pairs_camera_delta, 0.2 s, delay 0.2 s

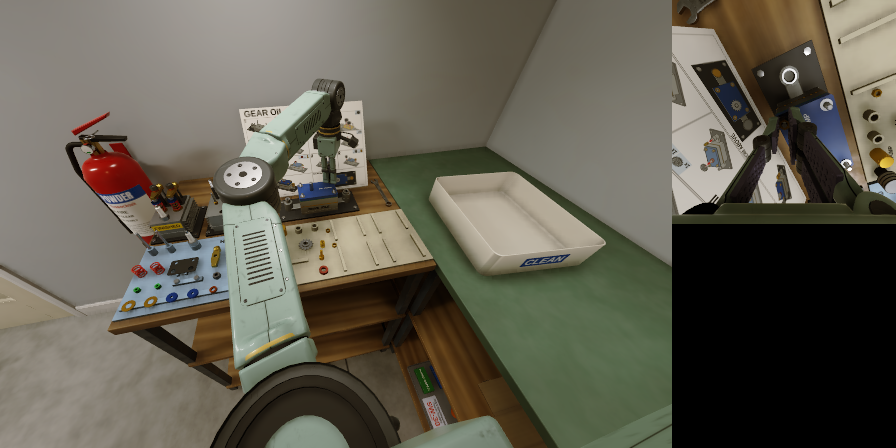R -19 -159 751, 0 71 70, -20 69 -69, 11. Camera 512, 0 -71 -70

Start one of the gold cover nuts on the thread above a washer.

position x=+0 y=+1 z=+0 rotation rx=+0.0 ry=+35.1 rz=+35.3 grip=-4
